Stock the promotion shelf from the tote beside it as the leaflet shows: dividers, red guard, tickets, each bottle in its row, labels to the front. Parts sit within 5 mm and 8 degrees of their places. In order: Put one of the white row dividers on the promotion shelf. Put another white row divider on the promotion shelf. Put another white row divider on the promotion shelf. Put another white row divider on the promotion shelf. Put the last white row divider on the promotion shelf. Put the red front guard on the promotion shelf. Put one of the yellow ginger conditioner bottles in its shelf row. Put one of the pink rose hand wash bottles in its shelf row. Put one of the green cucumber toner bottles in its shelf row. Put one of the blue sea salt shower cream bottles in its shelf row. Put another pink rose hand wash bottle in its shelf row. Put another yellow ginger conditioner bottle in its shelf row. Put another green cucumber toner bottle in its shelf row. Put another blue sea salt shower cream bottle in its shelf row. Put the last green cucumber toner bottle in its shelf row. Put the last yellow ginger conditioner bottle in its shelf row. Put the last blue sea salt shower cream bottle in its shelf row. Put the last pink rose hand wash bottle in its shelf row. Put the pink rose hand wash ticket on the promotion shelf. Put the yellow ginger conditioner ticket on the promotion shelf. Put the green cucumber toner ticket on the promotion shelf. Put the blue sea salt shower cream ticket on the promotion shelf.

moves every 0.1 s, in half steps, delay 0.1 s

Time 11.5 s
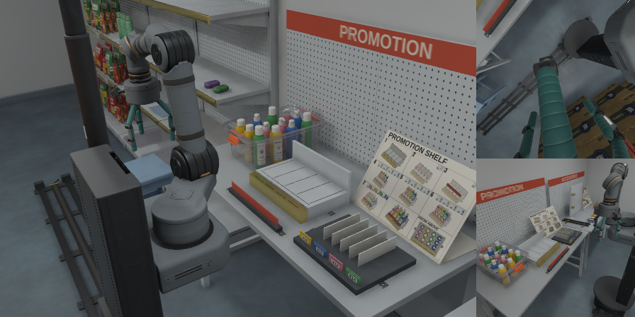C527 R428649577500600500550500413128e461568529

hold
B500503500
B500512500
B500525500
B500538500
B500548500
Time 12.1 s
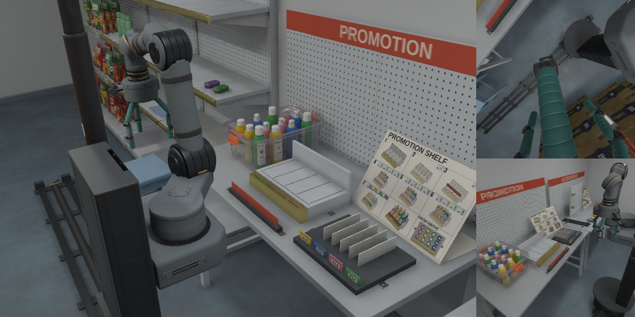C527 R422649587500600500550500413128e456568537

B500555500
B500561500
B500563500
B500564500
B500561500
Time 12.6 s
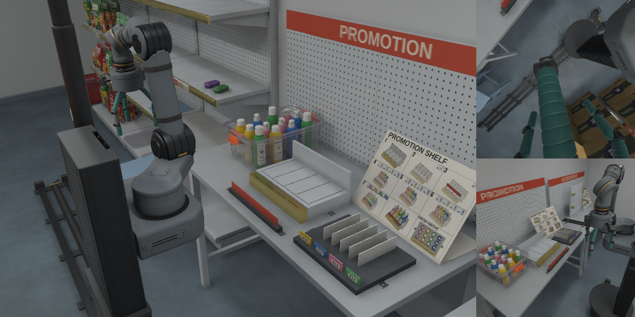C527 R407649613500600500550500413128e439568565

B500557500
B500550500
B500540500
B500529500
B500517500
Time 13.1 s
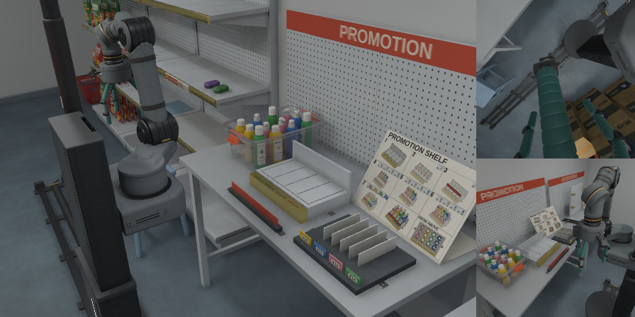C527 R394649635501600499550499413128e426568587

hold
hold
R521504490 B500500500
R541510484500500500494
R562516477
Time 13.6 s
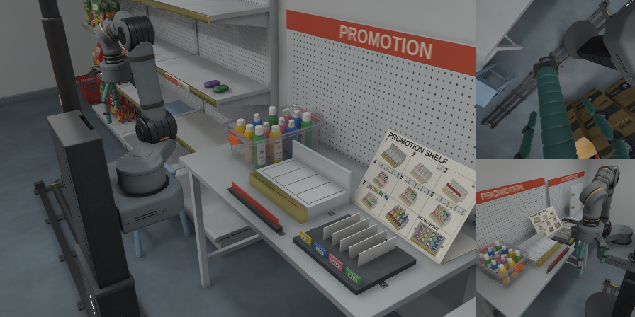C527 R397650634501600500550500413128e429567586

R580520469500500500482
R596522462
R601522459500500497482
R603524461
R600524461500500497480
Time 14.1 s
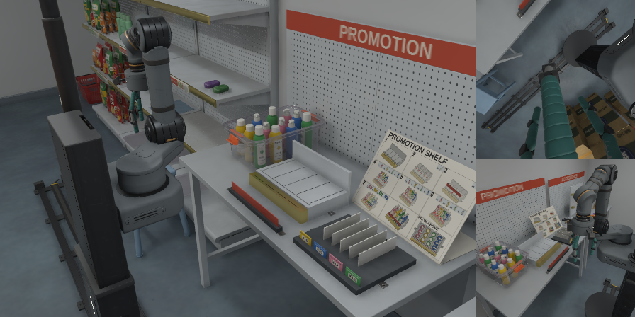C527 R425657624501600500550500414095e443566572

R600524461501500496500
R603524461501500496484e552502453
R601524462501502496500e556500460
R603524461501502496480e550498460
R601524459501500496500e542498460
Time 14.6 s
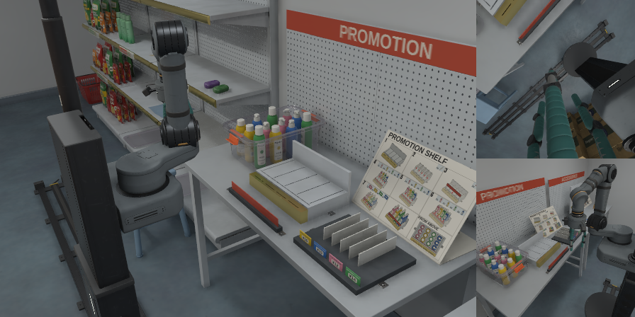C527 R453664613504600502550500413064e457567559

R601524459501500496484e538498461
R601524462e531500466
R603524461503500497480e521500470
R601524462501500496500e517500474
R600524461501500496486e517500483
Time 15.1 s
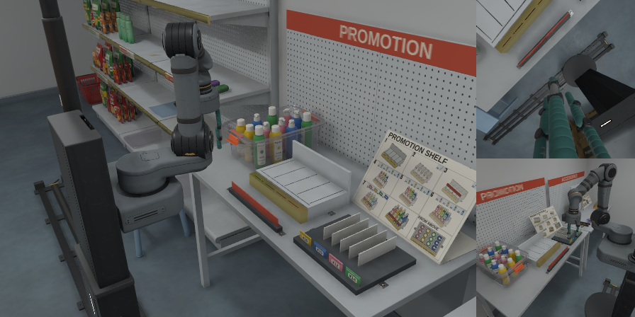C527 R477670603506600503550500414040e465566550

R603524461501500496500
R604522462503502494500
R606522461
R603524461503500494500
R603524461
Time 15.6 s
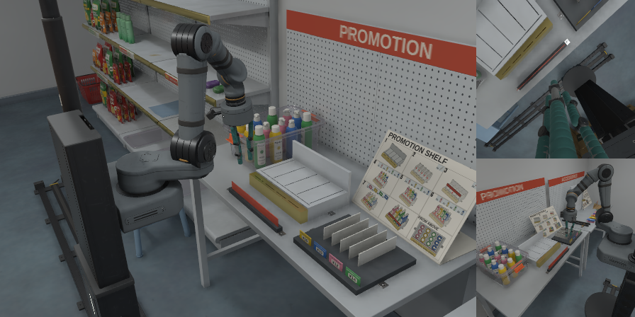C527 R505677592508600505550501414030e473568549

R604522462501500493500
R606524461
R603524461501500496500
R603524461503502494500
R603524461
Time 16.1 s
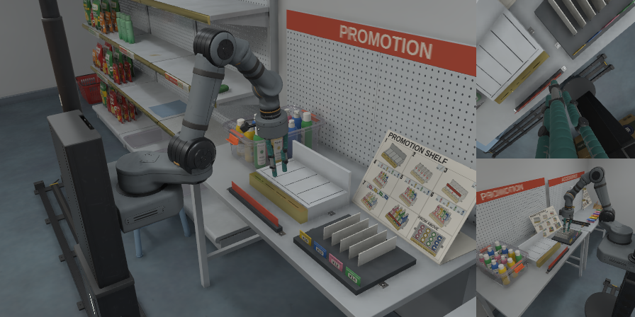C527 R532684580510599507550501414030e488573549

R604522462503500494500
R604522462
R604524462501500493500
R604524462
R600528463
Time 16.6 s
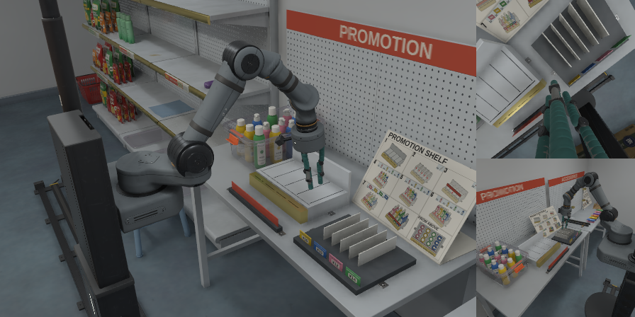C527 R560690569513599508551500414030e506583546

R594534466501500496500
R575554475
R551572482
R528580494501502496500
R510578501
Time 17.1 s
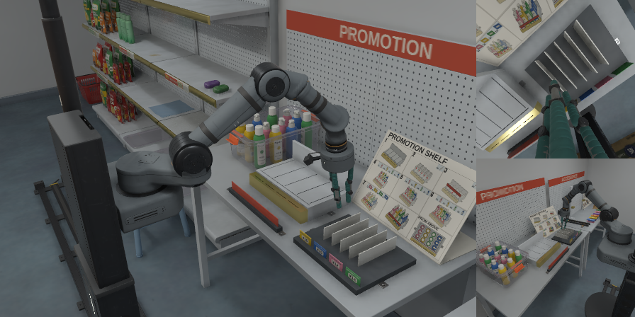C527 R577709562514599509550501414030e522598545

R501564504
R499544504
R499522504
hold
hold
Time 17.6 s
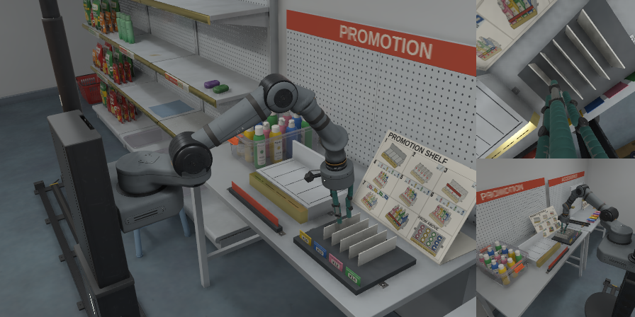C527 R577717563515598509550500413030e525604546

hold
R496514501
R492530503499500501500
R493540501
R497542503
R499540501
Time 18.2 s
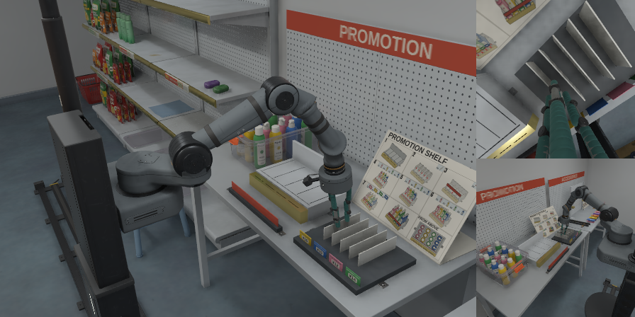C527 R576725563514599508550500414030e527608547

R500530500
R500516500
hold
hold
R500500500500500500470
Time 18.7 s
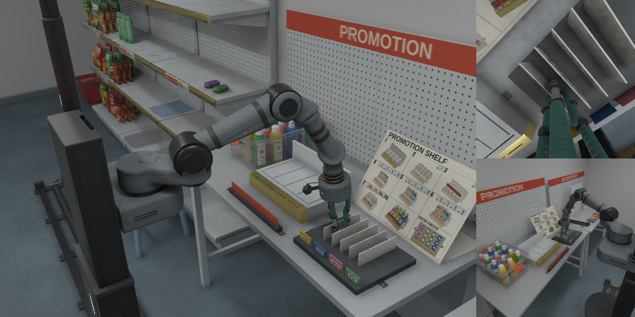C527 R576729563514599508550500413030e528611548

hold
hold
hold
hold
hold
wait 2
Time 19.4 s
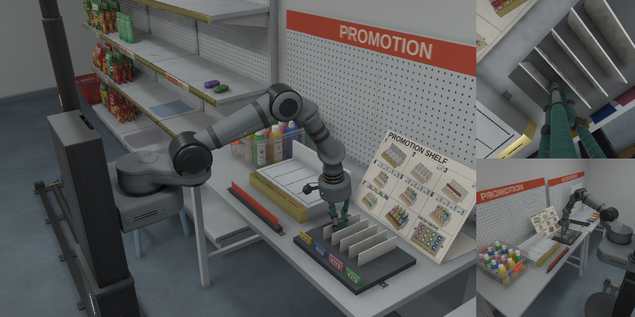C527 R576729563514599508550500414009e528611548

hold
hold
hold
hold
hold
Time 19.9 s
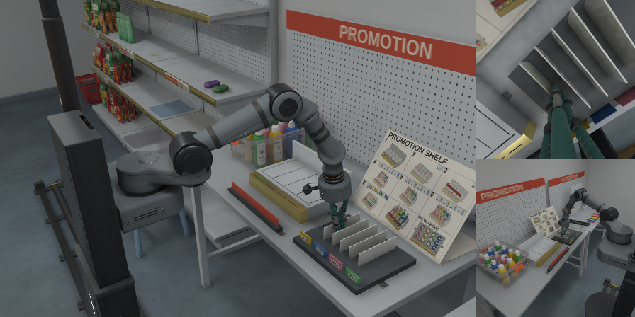C527 R576729563514599508550500414007e528611548

hold
R500480500
R500456500
R499432499
R496418507
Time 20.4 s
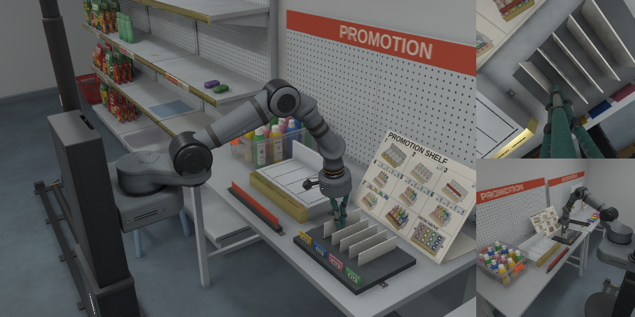C527 R576720563515599509550500413007e526605547

R485424536e466454512
R472442565
R463470587499500501500
R457492598497500503500
R457502601
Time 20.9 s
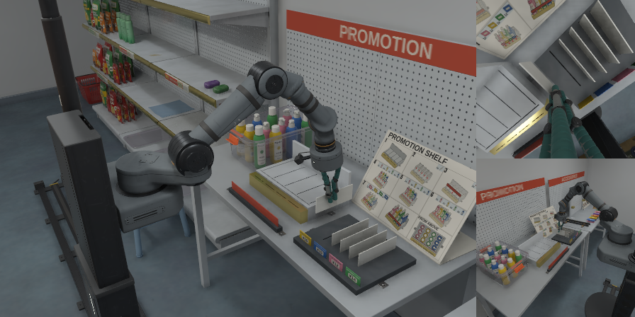C527 R569708581514599508550500413007e518596557

R457502601500500503500
R457498601
R457498601
R456500600499498501500
R456502600
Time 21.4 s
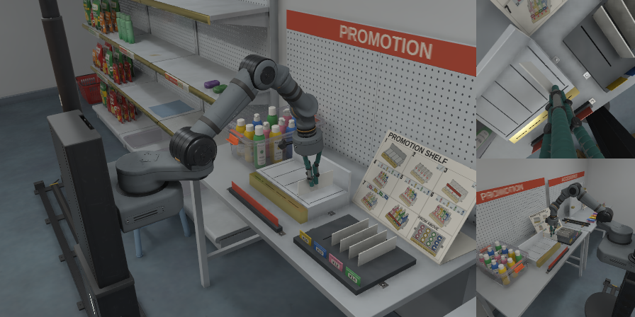C527 R557708608512599507550500414007e512597576

R459500599500500503500
R459500599
R457500601
R457500601
R456500600500500500500
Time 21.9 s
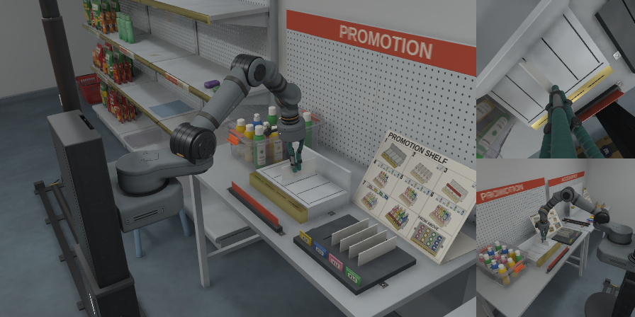C527 R546708636511599506550500413007e505601595

R457500598
R459500599500500503500
R460500598
R463504592500498500500
R467508580
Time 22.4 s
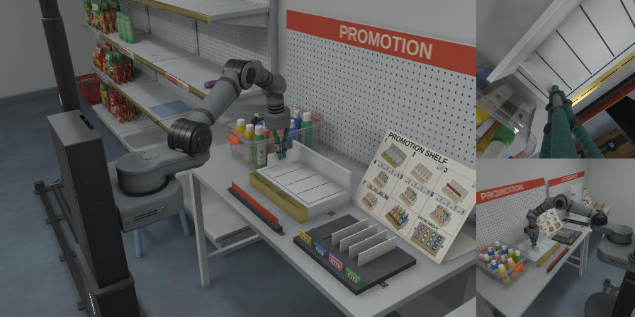C527 R535708662509599505550500414007e497611614

R484518551
R497526525
R504518507
R501506501
hold
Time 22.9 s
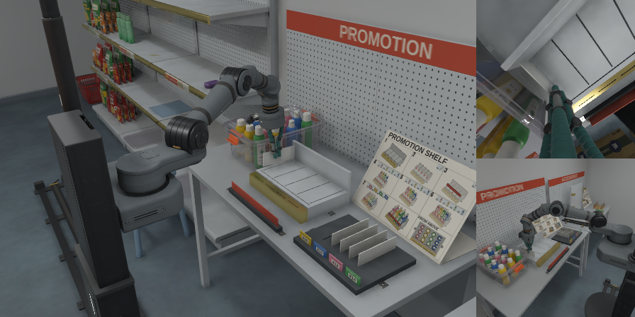C527 R533712669509599506551500414007e496617619

hold
R500500500499500501500
R500504500
R497508500497502503500
R497510500
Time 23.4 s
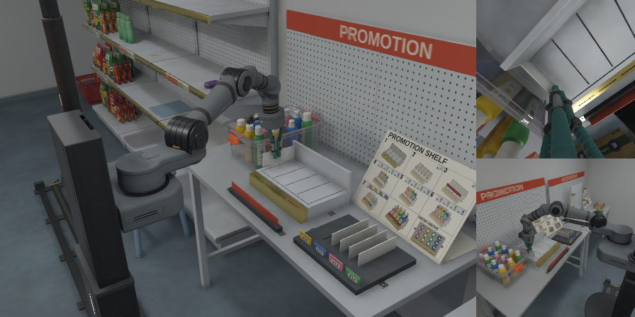C527 R532713669508600504550500413007e496619620

R500508500
R500506500
R499504501
R499502504
R499502504
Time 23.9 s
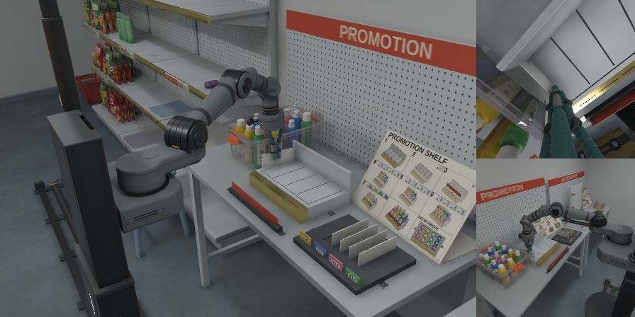C527 R532714670508600504550500413007e496620621

R499502504
R497502503
R500504503
R503504500
R506506500
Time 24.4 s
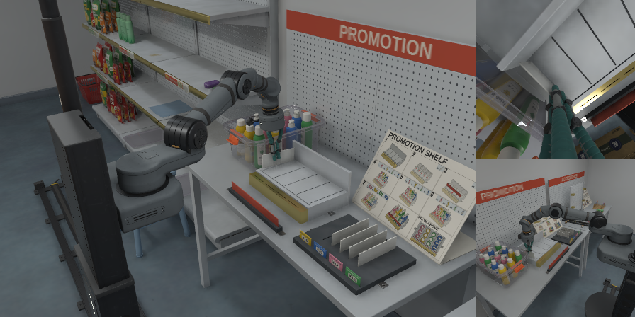C527 R532715670508600504550499413007e496621622

R507506501
R504508501503500497500
R503510500503500494500
R501510499503500494500
R499510499504500496500
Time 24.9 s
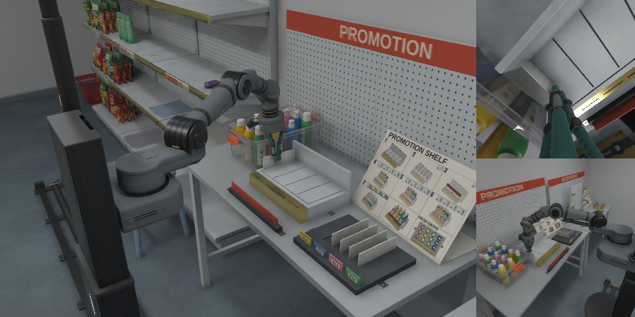C527 R533718670512599506550499413007e495621621

R499510499503500497500
R497508497503500497500e501504493
R496508499
R497506500501500499500
hold
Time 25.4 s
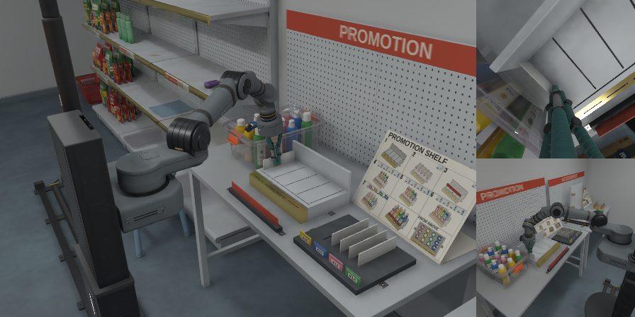C527 R533720670514599508550500413007e495620619

hold
hold
R500500500
hold
R500500500500500500500
hold
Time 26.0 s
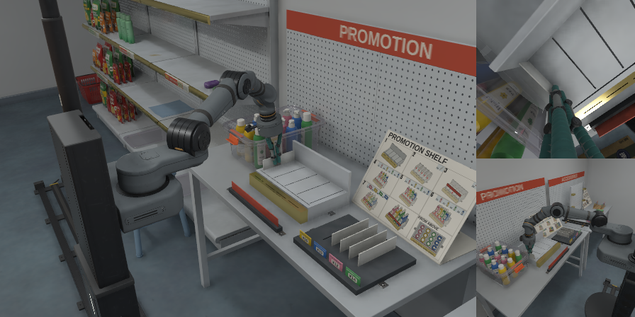C527 R533720670514599508550500413007e495620619

R501502501500500500513
hold
R500500500
hold
R500494500500500500503
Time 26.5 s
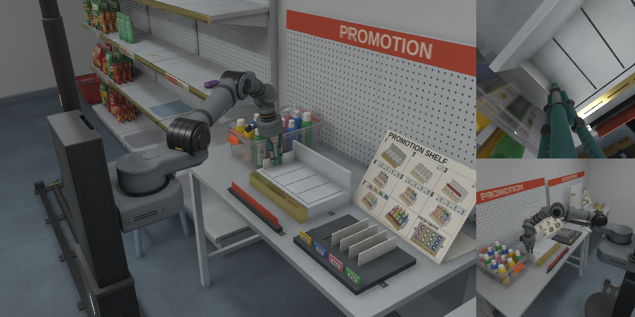C527 R533720670514599508550500413020e495620619

R500478500499500501500
R500458497499500501507
R504436487
R512430470
R528454437500500500500
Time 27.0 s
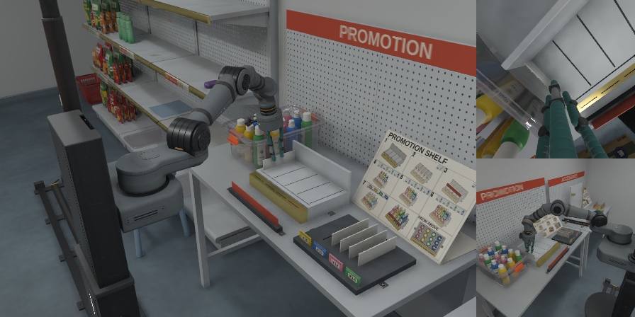C527 R533709668514599508550500413030e495611615

R537484410
R543498399
R541500401
R541500401
R543500402
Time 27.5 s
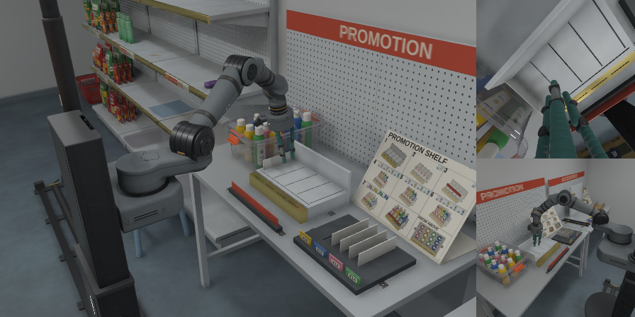C527 R543705644514599508550500414030e502601597

R544500400
R543500399
R543500399
R543500402
R543500399
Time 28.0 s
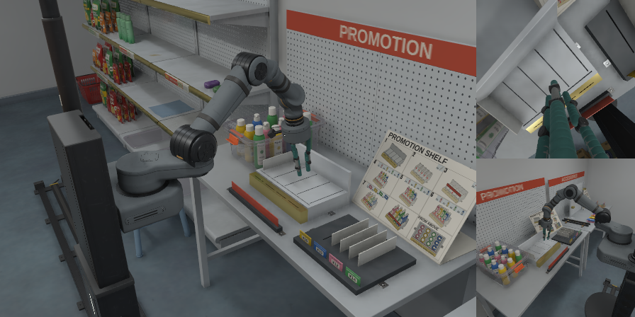C527 R555705617514599508550500414030e510596579

R544500400
R544500400
R543500399
R543500399500500497500
R543500402
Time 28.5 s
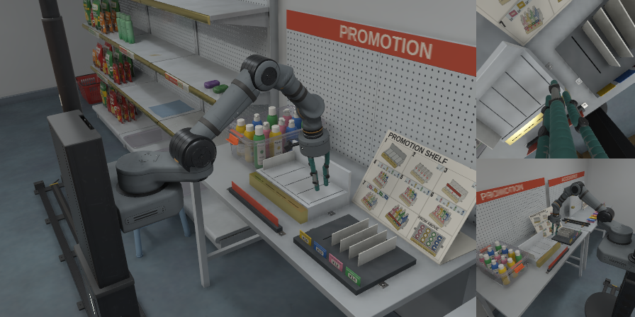C527 R567705587515599508550500414030e516595561

R543500399
R541502401e520516430
R543506402
R539514409
R529536433
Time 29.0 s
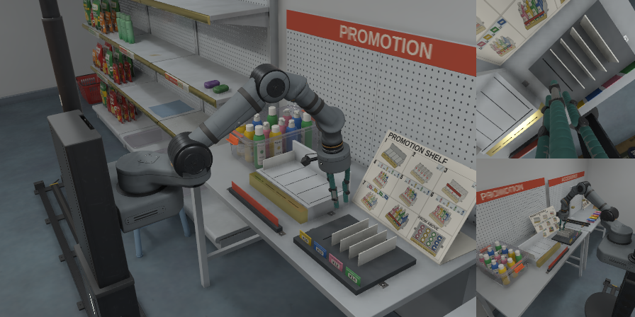C527 R578706562515599508550500414030e522599543

R519554457
R510552481
R503538494
R500518500
hold
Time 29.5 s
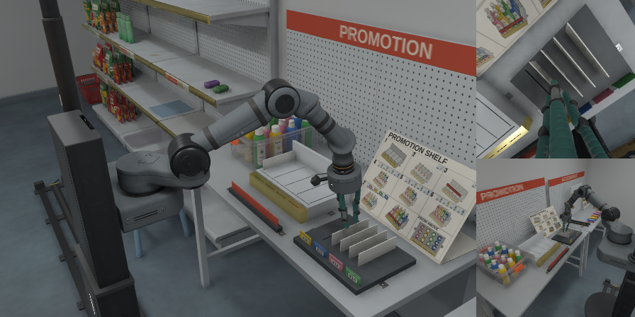C527 R581717555514599508550500414030e526606540

hold
R500514500
R500530500
R500540500
R500540500
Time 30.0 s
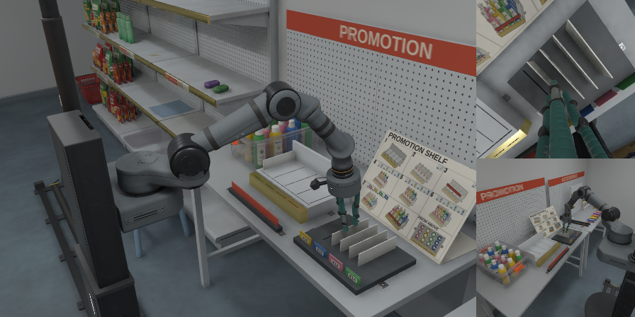C527 R581721555515599508550500414030e528609540

R500536500
R500528500
R500516500
hold
hold
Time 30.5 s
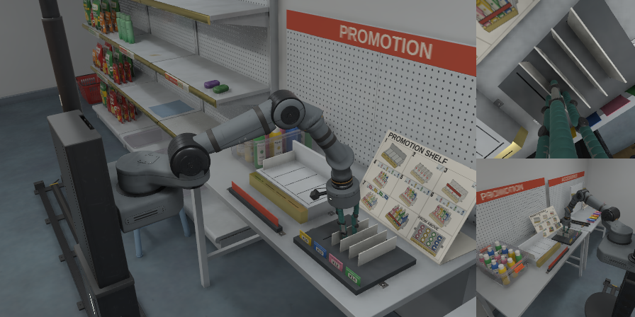C527 R581729555515599508550500414030e530614541

R500500500500500500470
R500500500
hold
hold
hold
hold
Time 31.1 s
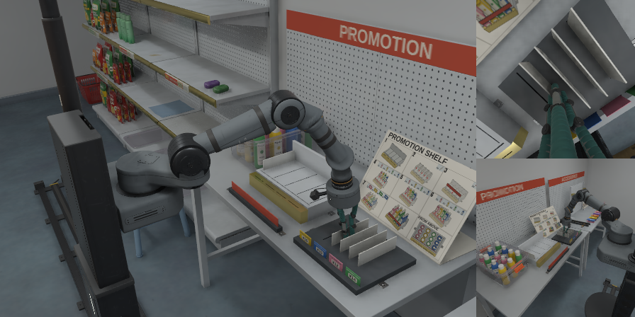C527 R581729555515599508550500414009e530614541

hold
hold
hold
hold
hold
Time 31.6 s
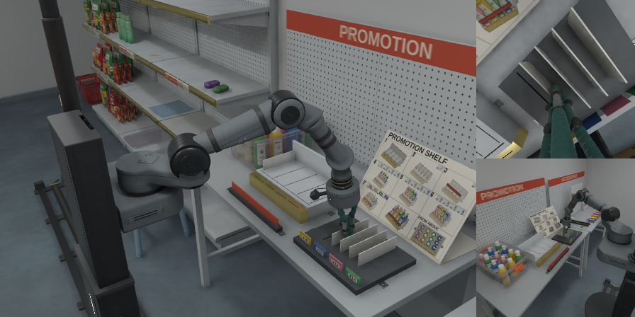C527 R581729555515599508550500414007e530614541

hold
hold
R501498499
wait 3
R501480499
R501456499
R500428500
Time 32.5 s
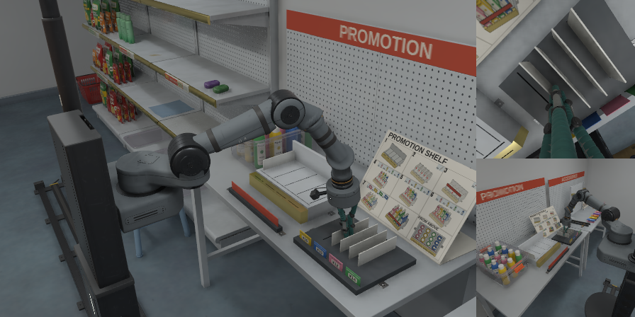C527 R581726555515599509550500414007e528610540

R494414509
R482424538
R471446570499500504500
R462472594
R457492604
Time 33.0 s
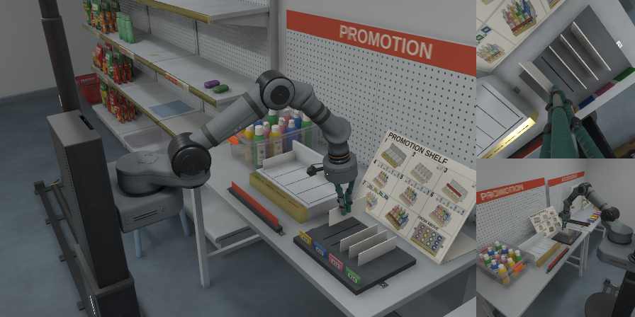C527 R577708564514599508550500413007e521598548

R456500602499500501500
R456500602500500503500
R457500604500500503500
R457500604
R457500604499500501500
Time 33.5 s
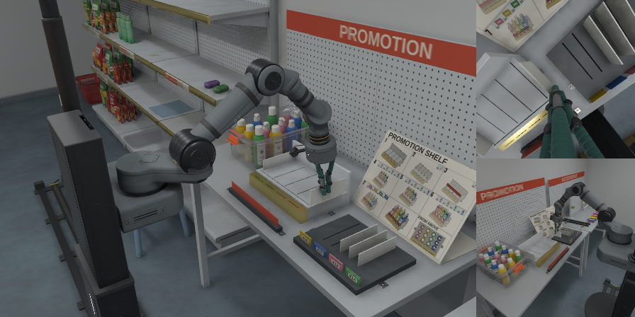C527 R564707595512599507550500413007e516597567

R456500602
R457500604500500503500e478518562
R456500602e477516564
R457500601e475516565
R457500604500498500500
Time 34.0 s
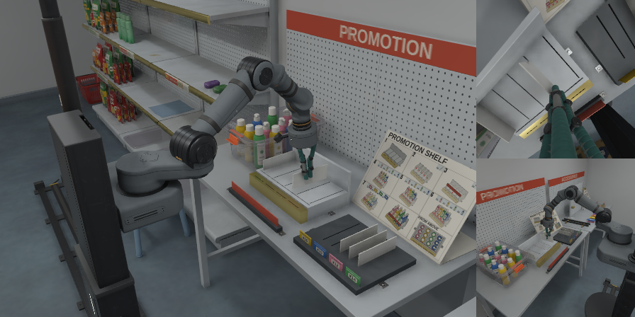C527 R554707620511599506550500413007e509601586

R456500605499498501500
R459500602
R463502592
R467508580500500500500
R481518554
